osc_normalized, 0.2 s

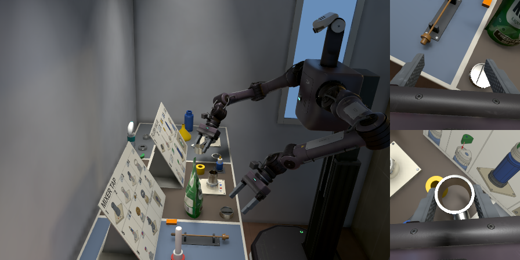R 594 -21 106, 43 51 -74, 76 -65 0, 52. L 445 415 109, 66 26 -70, 37 -93 0, 90. Base. Camera 625 1434 860, 0 -91 -41, -100 -2 4

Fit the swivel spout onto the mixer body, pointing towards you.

[-0.017, 0.212, 0.110, 0.001, 0.005, -0.391, 0.16, 0.002, 0.002, -0.002, 0.000, 0.000, 0.000, -0.64, 0.000, 0.000, 0.000]
